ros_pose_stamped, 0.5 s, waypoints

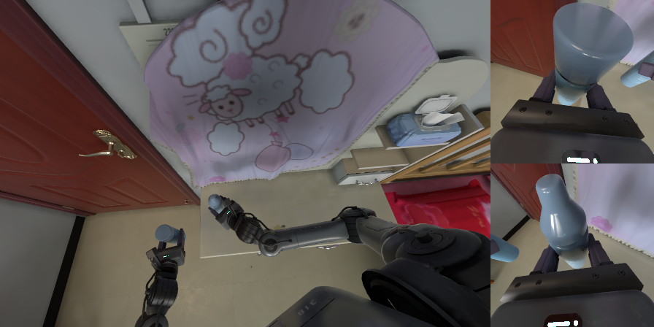R 421 -20 186, 78 25 -57, 31 -95 0, 53. L 403 182 186, 78 -24 -57, -30 -95 0, 56. Base. Camera 213 -32 941, 37 -22 -90, -52 -86 0
right_pose: {position: {x: 0.4208, y: -0.0203, z: 0.1862}, orientation: {x: -0.876, y: -0.137, z: -0.457, w: 0.072}}
right_gripper: {position: 0.0532}
left_pose: {position: {x: 0.4027, y: 0.1821, z: 0.1861}, orientation: {x: 0.877, y: -0.134, z: 0.456, w: 0.069}}
left_gripper: {position: 0.0564}
base: {forward: 0.0000, left: 0.0000, turn_left: 0.000}

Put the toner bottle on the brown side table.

right_pose: {position: {x: 0.4196, y: -0.0201, z: 0.1860}, orientation: {x: -0.875, y: -0.137, z: -0.458, w: 0.072}}
right_gripper: {position: 0.0483}
left_pose: {position: {x: 0.4016, y: 0.1823, z: 0.1863}, orientation: {x: 0.877, y: -0.134, z: 0.456, w: 0.069}}
left_gripper: {position: 0.0505}
base: {forward: 0.0121, left: 0.1579, turn_left: 0.215}
